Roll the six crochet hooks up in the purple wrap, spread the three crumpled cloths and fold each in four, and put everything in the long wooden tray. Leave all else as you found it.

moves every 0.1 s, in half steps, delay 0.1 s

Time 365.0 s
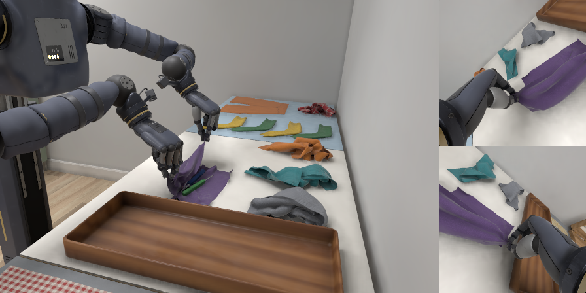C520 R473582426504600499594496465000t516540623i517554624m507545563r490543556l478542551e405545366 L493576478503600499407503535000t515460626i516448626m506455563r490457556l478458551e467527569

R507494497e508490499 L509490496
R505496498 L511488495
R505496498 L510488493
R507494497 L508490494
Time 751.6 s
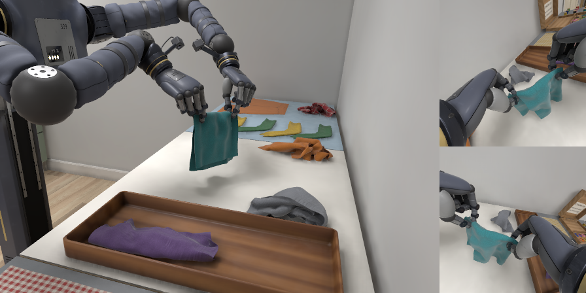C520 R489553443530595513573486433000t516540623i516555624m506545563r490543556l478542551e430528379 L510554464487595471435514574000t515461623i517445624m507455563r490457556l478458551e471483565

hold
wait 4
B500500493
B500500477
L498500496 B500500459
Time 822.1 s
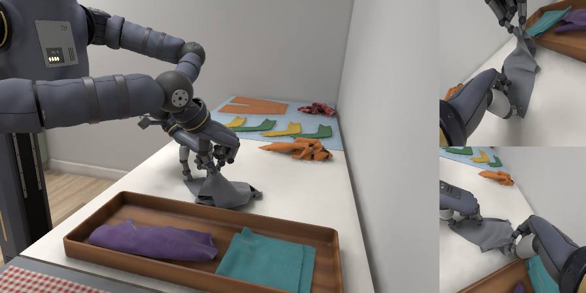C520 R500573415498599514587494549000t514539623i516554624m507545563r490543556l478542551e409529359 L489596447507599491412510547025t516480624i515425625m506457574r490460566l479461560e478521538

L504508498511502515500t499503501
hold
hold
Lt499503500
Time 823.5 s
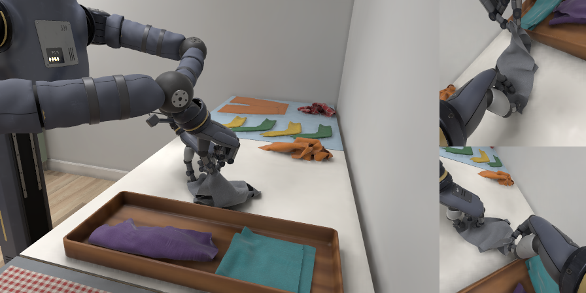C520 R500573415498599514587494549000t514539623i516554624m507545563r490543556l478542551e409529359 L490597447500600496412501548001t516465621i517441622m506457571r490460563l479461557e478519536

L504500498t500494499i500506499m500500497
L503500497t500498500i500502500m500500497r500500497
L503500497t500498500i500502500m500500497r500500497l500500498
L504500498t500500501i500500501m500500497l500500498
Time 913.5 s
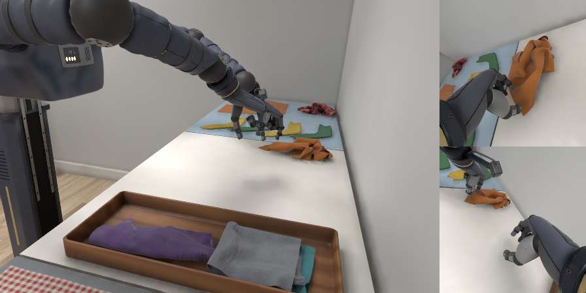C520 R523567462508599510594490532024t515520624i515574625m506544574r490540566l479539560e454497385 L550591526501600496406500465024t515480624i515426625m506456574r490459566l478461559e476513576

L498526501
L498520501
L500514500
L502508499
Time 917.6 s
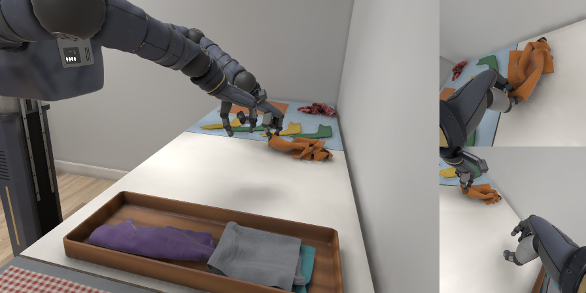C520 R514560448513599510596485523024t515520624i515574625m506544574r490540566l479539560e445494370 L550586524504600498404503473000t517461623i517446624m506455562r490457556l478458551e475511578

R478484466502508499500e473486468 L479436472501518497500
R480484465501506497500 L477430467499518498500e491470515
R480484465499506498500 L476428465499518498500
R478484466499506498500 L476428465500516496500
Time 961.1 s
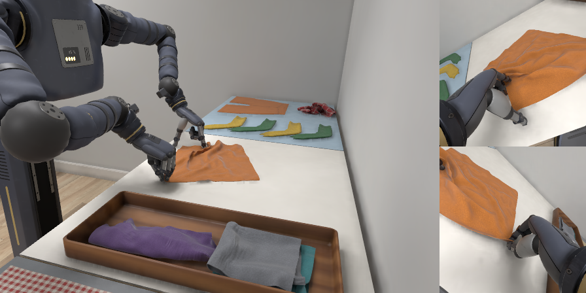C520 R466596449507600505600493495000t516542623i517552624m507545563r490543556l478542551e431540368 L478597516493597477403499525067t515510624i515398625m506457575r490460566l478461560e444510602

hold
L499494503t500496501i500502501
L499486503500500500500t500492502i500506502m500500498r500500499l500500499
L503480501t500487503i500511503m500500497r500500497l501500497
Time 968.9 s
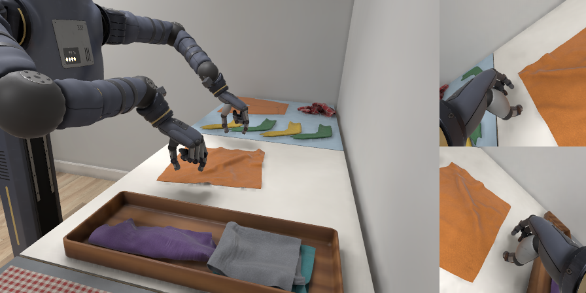C520 R487584440503600507599498488030t515516624i515578626m506544575r490540566l479539559e433527363 L515584523501600493401502516030t515484624i515422625m507456574r491460566l479461560e453507597

R536506493e510494507 L475506507
Re503498503
R502500499
hold
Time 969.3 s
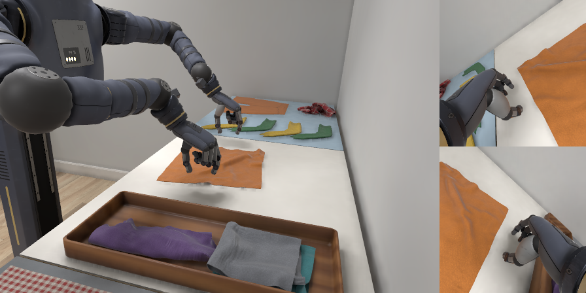C520 R491585439502600507599499487031t515515624i515578626m506544575r490540566l479539559e435527364 L511585524501600493401502515030t515485624i515422625m507456574r491460566l479461560e451507598

R500502504 L501500497
R507510521497502499500 L495508483503500501500
R514518537494502501500 L488518468504500500500
R518522540495500502500 L488524464507500501500
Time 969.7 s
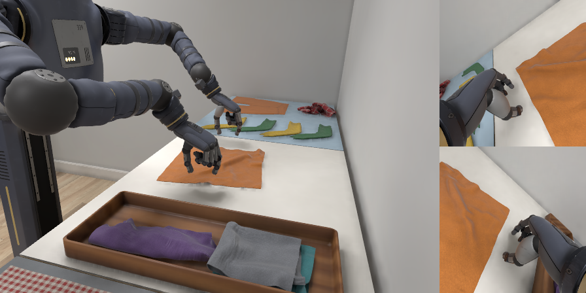C520 R493587443502600505599498487031t515515624i515578626m506544575r490540566l479539559e438529369 L510586521501600494401502515030t515485624i515422625m507456574r491460566l479461560e455508596

R516524537495500502500 L490526467507500501500
R510526528494502501500 L490524472506502499500
R508526523494502501500 L492526477506502499500
R505526515e510508524 L495528485e526510480
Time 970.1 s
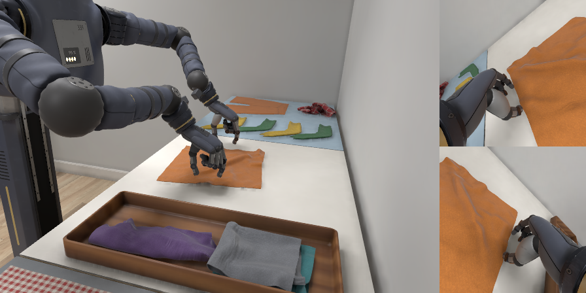C520 R496592449501600500599499486031t515515624i515578626m506544575r490540566l479539559e443532377 L508592515500600500401501516030t515485624i515422625m507456574r491460566l479461560e462512591

R503526512 L496528491
R502520504 L498518496
R498512501 L499510498
R500506500 L500506500
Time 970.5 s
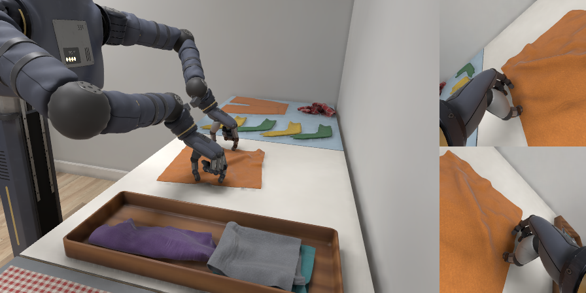C520 R496596451501600500599499486031t515515624i515578626m506544575r490540566l479539559e443534379 L508596514500600500401500516030t515485624i515422625m507456574r491460566l479461560e464513588

hold
L500504500
R499506498t500501500 Lt500499501i500501500
Rt501507499i500493499m500500499r500500499 Lt501493500i501507499m500500499r500500499l500499499
Rt501514498i501487498m500500497r500500497l501500498 Lt501486498i501513498m500500497r500500497l501500497
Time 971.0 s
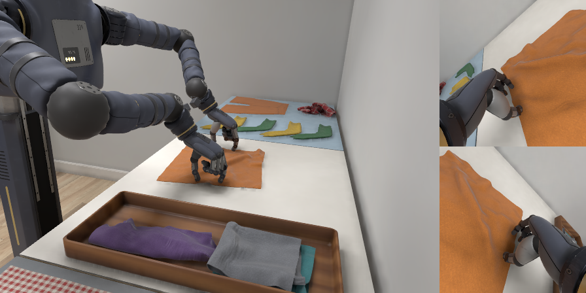C520 R496596451501600500599499486027t515518624i515575625m506544574r490540566l479539559e443534379 L508596513500600500401500516026t515482624i515426625m507456574r491460566l479461559e464513588

Rt501519497i501483497 Lt502482497i502516497
Rt501516497i501486497m500500497r500500497l501501497 Li501511498m500500497r500500497l501500497
Rt500508499i500493499m500500497r500500497l501500497 Lt500495500i500504500m500500497r500500497l501500497
Rt500501501i500499501m500500497r500500497 Lt499501501i499499501m500500497
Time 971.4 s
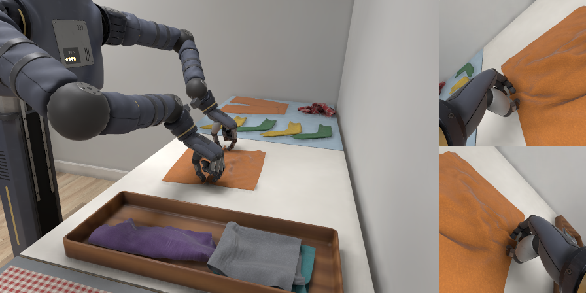C520 R496597451501600500599499486002t516534621i516560623m506544570r490540562l479539556e443534379 L508597513500600500401500516005t516467622i517438623m507456569r491460562l480461555e464514588

Rt499497502i499503502m500500497r500500497l500500498 Lt499503502i499497502m500500497r499500497l500500498
Rt499496502i499504502r500500499 Lt499504501i499497501r499500499
Rt499492502i499506501m500500502r500500502l500500501 Lt499506501i499495501m500500502r500500502l500500501
Rt499489502i499509501m500501504r500500504l500500504 Lt499509501i499492501m500502504r500499504
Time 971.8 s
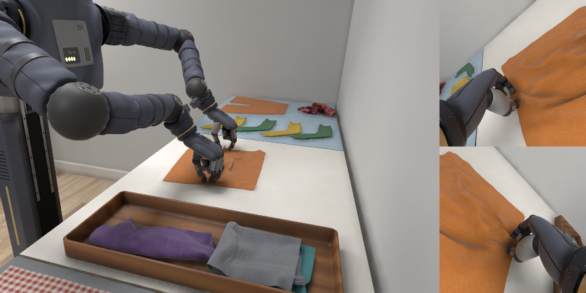C520 R496597451501600500599499486006t515533623i516563624m506544568r490540561l479539555e443534379 L508597513501600500401501516009t515470623i516436624m507456568r490461560l479461554e464514588

Rt499489502i499509501m500501504l500499503 Lt500509501i500492501m500502504r500500503l500499504
Rt500489502i499508501m500500502l500499502 Lt500508501i500493501m500501503r500500502l500500504
Rt500490501m500500502r500500502l500500502 Lt500506501i499495501r500500502l500500503
Rt500491501i500501500 Lt500505501i499496501m499498503l500500502
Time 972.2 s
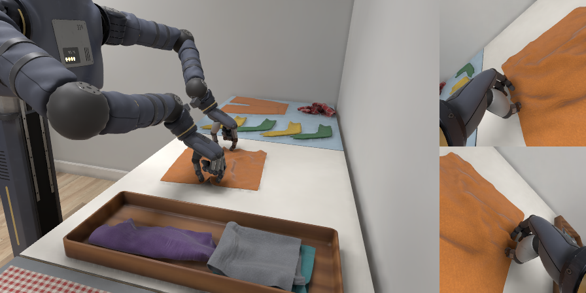C520 R496596451501600500599499486019t515524624i515573626m506544572r490540564l479538558e443534379 L508596513501600500401501516020t515478624i515428625m507458572r490460564l479461559e464514588

Rt500492501m500500502 Lt500504501r500500502l500500501
Rt501502500i501497499m500499501 Lt501497500i501503499r500499501
Rt501510499i501492499m500499499r500501499l500500499 Lt501490498i501510498m500500499r500499499l500500499
Rt501517497i501486497m500500497r500500497l501500497 Lt502485497i502515497m500500497r500500497l501500497
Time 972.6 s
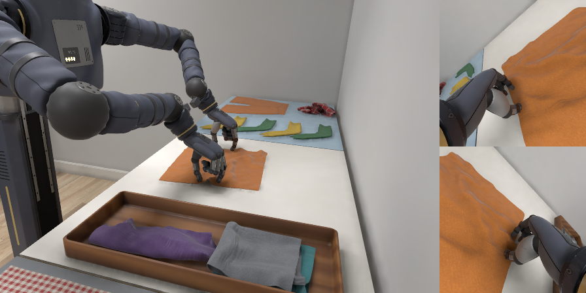C520 R496596451501600500599499486019t515523624i516570625m506543574r490540565l479539559e443534379 L508596513500600500401500516019t515477624i516430625m506457574r490460565l479461559e464513588

Rt502519496i502485497m500500497 Lt502483496i502515496r500500497
Rt501515496i501488497m500500497r500500497 Lt501487497i501512497m500500497r500500497
Rt501506499i501495499m500500497r500500497l501500498 Lm500500497r500500497l501500498
R500500500t499499501i499501501m500500497l500500498 Lt499500501i499500501m500500497l500500498
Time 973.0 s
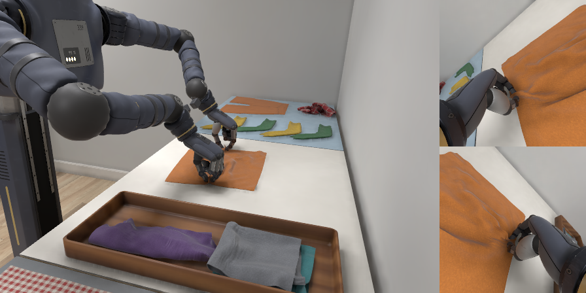C520 R496597451501600500599499486000t516540621i517557622m506544569r491540561l479539556e443534379 L508597514500600500401500516000t516462621i517444622m506457569r491460561l479461556e464514588

Rt499497501i499503501 Lt499501501i499498501m500500497r500500497l500500498
Rt499495502i499504502m500499500r499500500l500501500 Lt499503502i499497502m500500497l500500498
Rt500492502i499505502m500499503r499500503l500500503 Lm500500497r499499498l500499498
Rt500491503i499505502m500500505r500500504 Lm500499498
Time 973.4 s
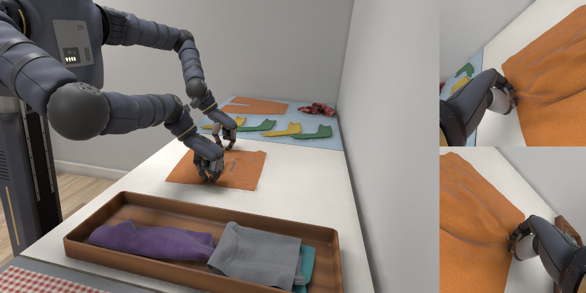C520 R496597451501600500599499486000t515537622i516560624m507543569r490540561l479540555e443534379 L508597513500600500401501516000t516463622i516442624m506457566r491460559l479460554e464514588

Rt500494502i499502501m500501506r500500505l500499504 Lt500499500i500501500m500499500r499498500
Rt500502500i500499500m500501503r500501503l500500502 Lt500498500i500503500m500499500r500498499l500499499
Rt500509498i501492498m500501498r500501499l500501499 Li500502500m500500499
Rt501511497i502490497m500500497r500500497l501500497 Lm500500499
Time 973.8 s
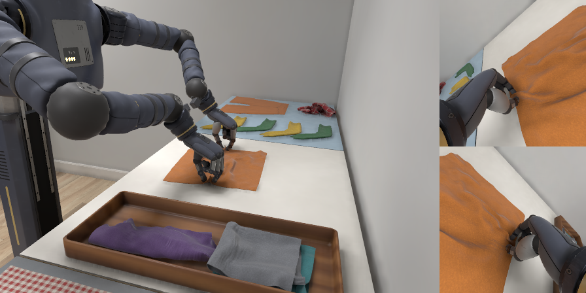C520 R496597451501600500599499486001t515536623i516560624m507544573r490540565l479539559e443534379 L508597513501600500401501516000t516462623i516443624m506456565r490458558l478459552e464514588

Rt501511497i501490497m500500497r500500497l501501497 Lt500498500i500502500m500500501l500500501
Rt501510497i501491497m500500497r500500497l501501498 Lt500495499i501505499m500499500l501500500
Rm500500497r500500497l500500498 Lt500493498i501507498
Rt501511496i502490496m500500497r500500497l500500498 Lt501488496i502512495m500500498r500500499l500499499
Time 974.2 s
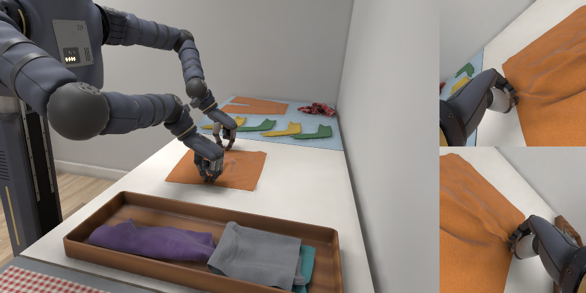C520 R496597451501600500599499486000t515541622i516556624m507544568r490540561l479540555e443534379 L508597513501600500401501516000t515461623i516445624m506455565r490458558l479459552e464514588

Ri502489496m500500497r500500497l500500498 Lt501488496i502512495m500500498
Rm500500497r500501497l500501498 Lr500499498
Rm500500497l500501498 Lt501488496l500500499
Rm500500497l500501498
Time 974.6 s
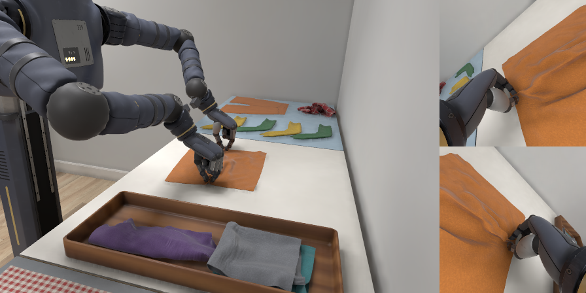C520 R496597451501600500599499486000t515541622i516556624m507544565r490541558l479541553e443534379 L508597514500600500401500516000t516460623i516445624m506455563r490457556l478458552e464514588

Rt501511496m500501498r499501499
Rm500501498l500501499
Rr500501499 Li502512495
Rr500501499
hold
Rr500501499
L500496500
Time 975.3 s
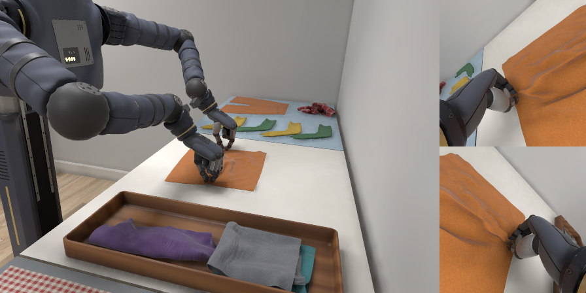C520 R496597451501600500599499486000t515541622i516556624m507545563r490543556l478542551e443534379 L508597514500600500401500516000t516460623i516445624m506455563r490457556l478458551e464514588

L500492500
L502494499t500493497i501508497m500500502r500501502l500501501
Lt500502500i500499500m500503505r500501504l501501503
L500498500t499509501i499493501m500501509r500504507l501503506
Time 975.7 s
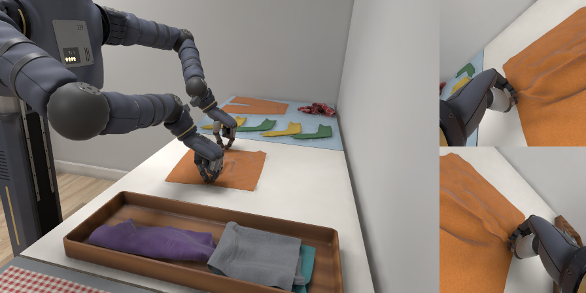C520 R496597451501600500599499486000t515541622i516556624m507545563r490543556l478542551e443534379 L508596513500600500401500516000t516461623i516445624m506457566r490458558l478459553e464513589

Lt499510502i499492502r500502508l501502507
Lm500499505
Lt500506501i499495501
Lm500500502l500500501
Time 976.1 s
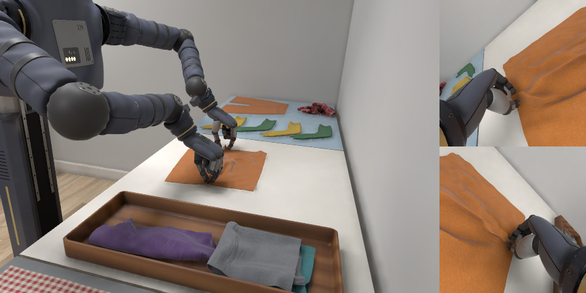C520 R496597451501600500599499486000t515541622i516556624m507545563r490543556l478542551e443534379 L508595514500600500401500516010t515471625i515436626m506456573r490460565l479461559e464513589

Lr500500501
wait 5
Lt500502500i500497500
L502500499t500503500
L505500498t500502500
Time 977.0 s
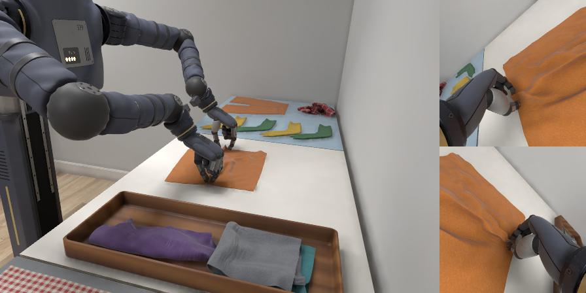C520 R496597451501600500599499486000t515541622i516556624m507545563r490543556l478542551e443534379 L508595514500600500401500516014t515473625i515433626m506456574r490460566l479461559e464513589

L506500499501502502500t500505500i500495500
L506500499502504504500t500502500i500498500
L506500499499504503500t500506500i500494500
Lt500502500i500498500
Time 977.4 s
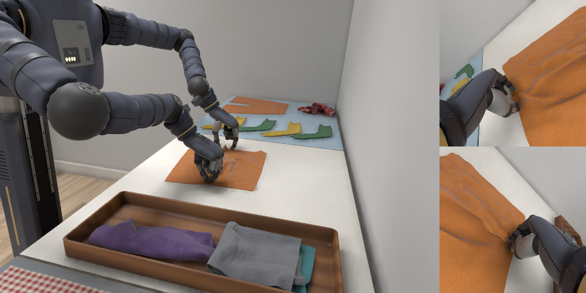C520 R496597451501600500599499486000t515541622i516556624m507545563r490543556l478542551e443534379 L509595513499600500402499518019t515477625i515429626m506456574r490460566l479461559e464513588

L504500500t501507500i500493500
L506500499t501502500i500499500
L505500498t500505500i500495500
L504500498
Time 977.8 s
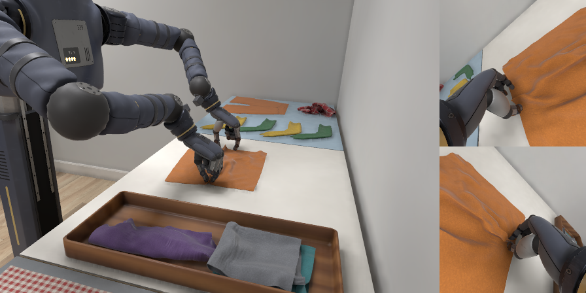C520 R496597451501600500599499486000t515541622i516556624m507545563r490543556l478542551e443534379 L510595513499600500402499518026t515482625i515425626m506456574r490460566l479461559e464513588

hold
hold
hold
L500504500
L500508500
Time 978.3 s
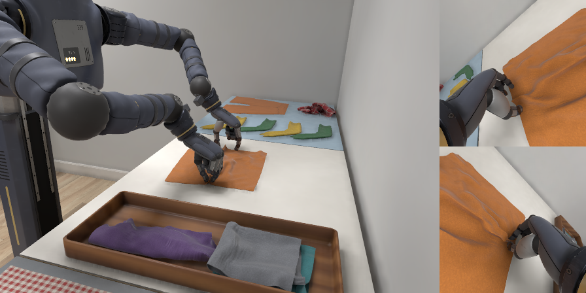C520 R496597451501600500599499486000t515541622i516556624m507545563r490543556l478542551e443534379 L510596513499600500402499518030t515484625i515422626m506456574r490460566l479461559e464513588

L500508500
L500506500
L500506500
Li500500499
Lt500498500i500502499
hold
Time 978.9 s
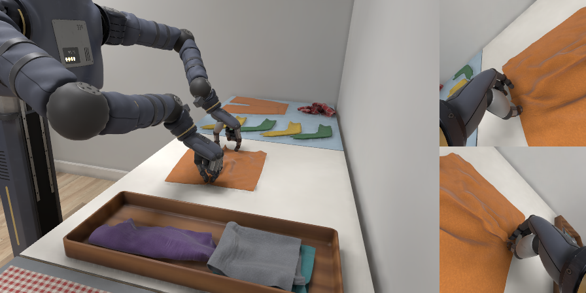C520 R496597451501600500599499486000t515541622i516556624m507545563r490543556l478542551e443534379 L510596513499600499402499518030t515485625i515422625m506456574r490460566l479461559e465513588

Lt500496500i500504500
Lt501493499i501505500r500500499
Lt501486498i501511499m500500497r500500497l501499498
Lt502481496i502516497
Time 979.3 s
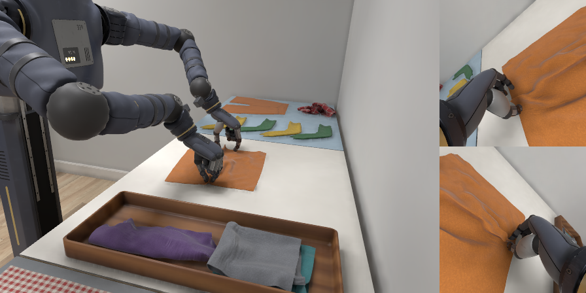C520 R496597451501600500599499486000t515541622i516556624m507545563r490543556l478542551e443534379 L510597513499600500402499518017t515475623i516430624m506456573r490460564l479461558e465513588

Lt501486497m500500497r500500497l501500497
Lt500494499i500506499m500500497r500500497l500500498
Lt499501501i499499501m500500497l500500498
Lt499503502i499497502m500500498
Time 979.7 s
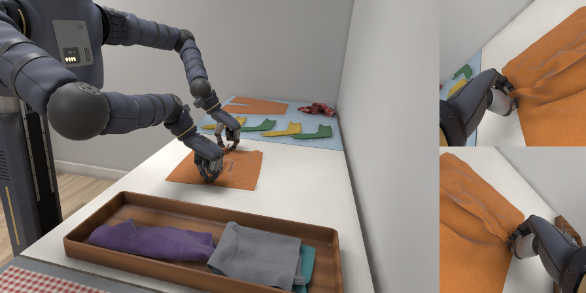C520 R496597451501600500599499486000t515541622i516556624m507545563r490543556l478542551e443534379 L510597513499600500402499518003t516466622i516439623m507456569r490460561l479461556e465513588

Lt499507502i499494502m500500502r500500501l500500501
Lt499510502i499490502m500501504r499499503
Lt500511502i499490502r500500504
Lt500510501i499490501m500500503r500499503l500500502
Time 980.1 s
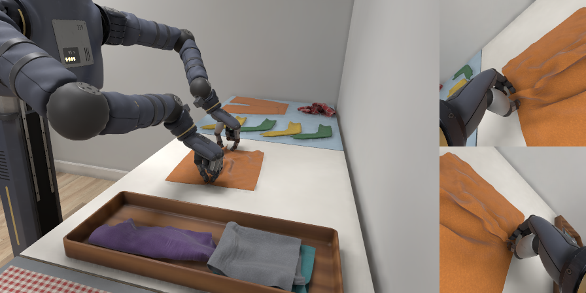C520 R496597451501600500599499486000t515541622i516556624m507545563r490543556l478542551e443534379 L510597513499600500402499518014t515474624i516433625m507457572r490459564l479460557e465513588

Lt500508501i499492501r500500502
Lm500499502l500500502
Li499495500
Lt500495500i500502500
Lt501488498i501509499m500500498r500500499l501500500
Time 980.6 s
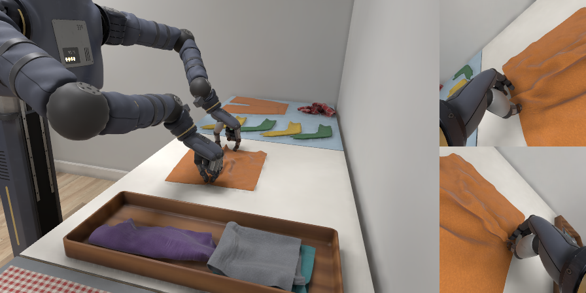C520 R496597451501600500599499486000t515541622i516556624m507545563r490543556l478542551e443534379 L510596513499600500402499518025t515481625i515426625m507456574r490459566l478461559e465513588

Lt501482496i502515497m500500497r500500497l501500497
Lt501482495i502517496m500500497
Lt501487497i502513497m500500497r500500497
Lt501494499i501506499m500500497r500500497l500500498
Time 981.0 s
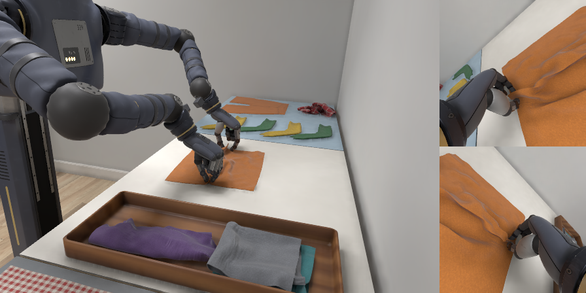C520 R496597451501600500599499486000t515541622i516556624m507545563r490543556l478542551e443534379 L510597513499600500402499518000t516461620i517444622m507456571r490460563l479461556e465513588

Lt500497500m500500497l500500498
Lt500499501i500500501m500500497r500500497l500499498
Lt499500501i499499501m500500497r500500497l500499498
Lm500500497l500499498
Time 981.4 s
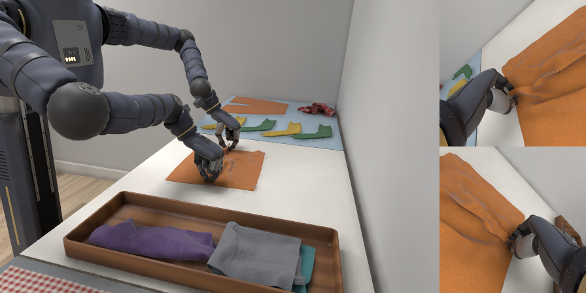C520 R496597451501600500599499486000t515541622i516556624m507545563r490543556l478542551e443534379 L510597513499600500402499518000t516460621i517444623m507456568r490460560l479460554e465513588

Li499500500m500500497r500499498l500499498
Lt500501501
Lt500499500i500501500r500498499
Lt501494498i501506498
Lt501490497i502510497m500499500
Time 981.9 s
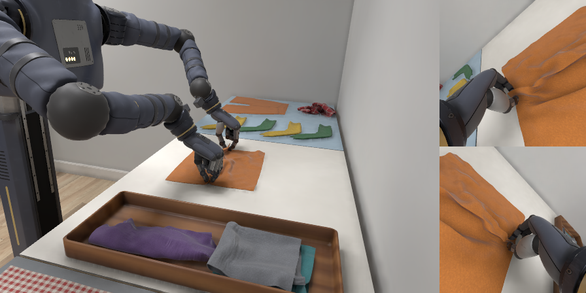C520 R496597451501600500599499486000t515541622i516556624m507545563r490543556l478542551e443534379 L510597513499600500402499518000t516460622i517444623m507455564r490458557l478459552e465513588

Lm500499499r499499499
Lt501490497
Li501510496
Lt500489496i501511496l500500499
Lt501489496
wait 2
R502482499 L500482500
R501462497 L500460500499500498500
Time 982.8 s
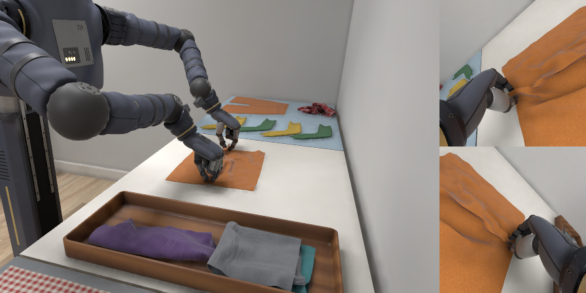C520 R496597451501600500599499486000t515541622i516556624m507545563r490543556l478542551e443534379 L510597513499600500402499518000t516460623i516445624m507455563r490457556l478459551e464513588

R501450497502500499500 L500450500i502511496
R501450497e506472489 L498450501
R503448497502498499500e506468489 L497448499498500501500t501488496
R505448496e503472488 L497448499m500500499
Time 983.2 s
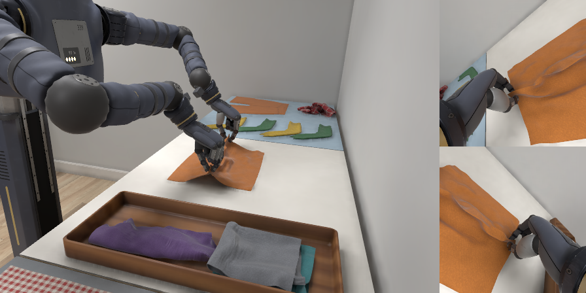C520 R496586450501600501599499486000t515541622i516556624m507545563r490543556l478542551e444528377 L510586513500600499402500518000t516460623i517445624m507455563r490457556l478459551e462509591

R508446492503496501500e503470488 L496446495498500501500i502512496
R511444491503494501500 L493444494498498501500
R514440487502492499500 L490440491496494502500t501488495
R517442484502490499500 L486442489496492502500t501487495i502513495
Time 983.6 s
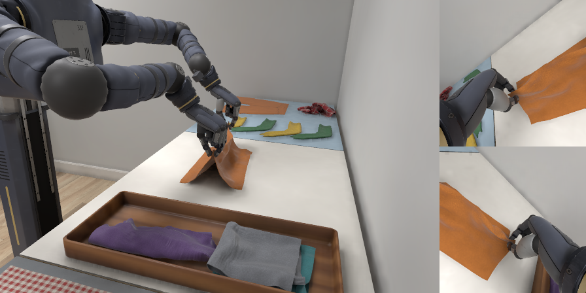C520 R499574449501600502599499490000t516541622i516556624m507545563r490543556l478542551e444521373 L509574512499600497401500517000t516460623i517445624m507455562r490457556l478459551e460506593

R518448481502488499500 L483450486496492502500e505478498
R519458479502486499500 L482458484497492503500t501486495e508484494
R521466478502484499500 L480466480499492503500e515492489
R520474476502482499500 L479474477499492503500e520496485
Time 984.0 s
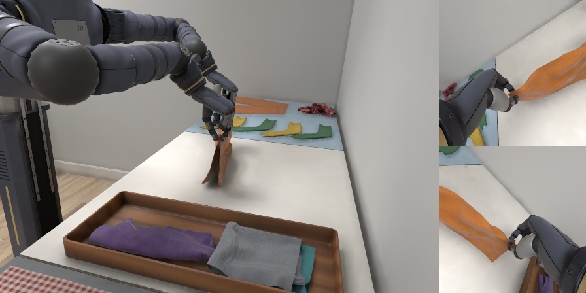C520 R503562444502600504600498501000t516541622i516556624m507545563r490543556l478542551e442515368 L504562508498600495401498510000t516460623i517445624m507455562r490457556l478459551e461503592

R521478473501482497500 L477478473497492503500e524490481
R522480471501480497500 L474480470497492503500e527492477
R520482471502480499500 L472484466499490503500
R519486470502480499500 L473486464497490503500
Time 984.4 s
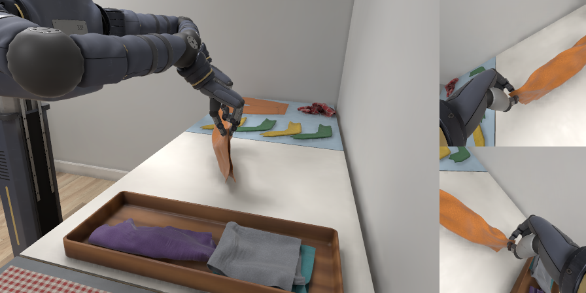C520 R507558439502600505599497514000t516541622i516556624m507545563r490543556l478542551e439512363 L500558503496600493400497504000t516459623i517445624m507455562r490457556l478459551e467501587

R520490471502480499500 L476490465497492503500
R517494475502480499500 L477494467499492503500
R515498478502482499500 L475498467498492501500
R513500481500484500500 L477500468498492501500
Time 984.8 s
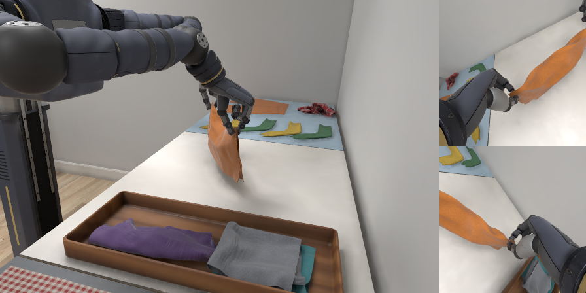C520 R511556433502600506596497529000t516541622i516556624m507545563r490543556l478542551e436511360 L494557495495599491400495497000t516459623i517445624m507455562r490457556l478459551e475501579

R513502481500486500500e496494495 L478500470500492500500
R514500483502486499500e496494495 L481500471500492500500
R512502484503486501500e496496495 L481502471498494501500
R511502484501486502500 L481504471498494501500
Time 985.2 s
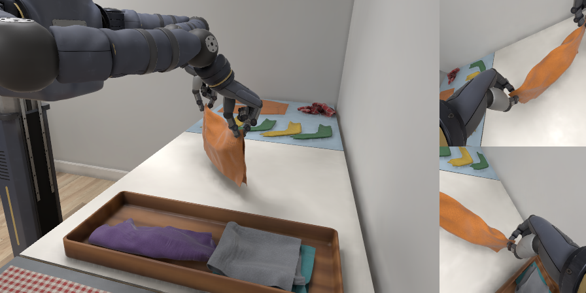C520 R515557429501600507591496541000t516541622i516556624m507545563r490543556l478542551e435510359 L489557488496599490401495491000t516459623i517445624m507455562r490457556l478459551e481502570

R509502485500488500500 L482504473500494500500
R508502488502490499500 L484504474500494500500
R505504491502494499500 L489502485
hold
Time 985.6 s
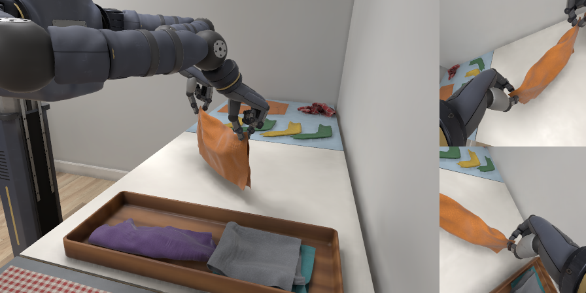C520 R516558426500600508588496548000t516541622i516556624m507545563r490543556l478542551e434511358 L486557483496599489401495487000t516459623i517445624m507455562r490457556l478459551e485503562

hold
hold
L500500500
hold
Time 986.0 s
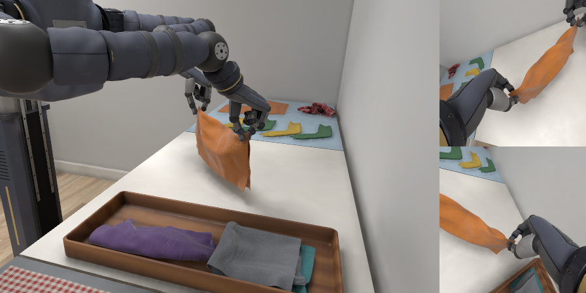C520 R516558426500600508588496548000t516541622i516556624m507545563r490543556l478542551e434511358 L486557483496599489401495487000t516459623i517445624m507455562r490457556l478459551e485503562

hold
L500500500
hold
hold
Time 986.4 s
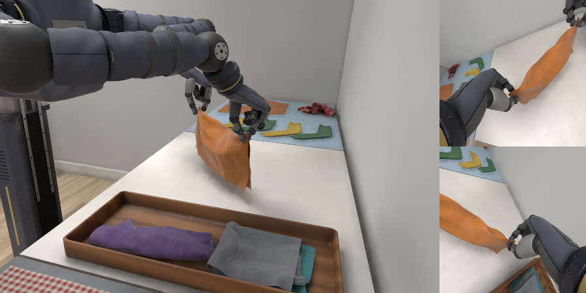C520 R516558426500600508588496547000t516541622i516556624m507545563r490543556l478542551e434511358 L486557483496599489401495487000t516459623i517445624m507455562r490457556l478459551e485503562

hold
hold
hold
hold
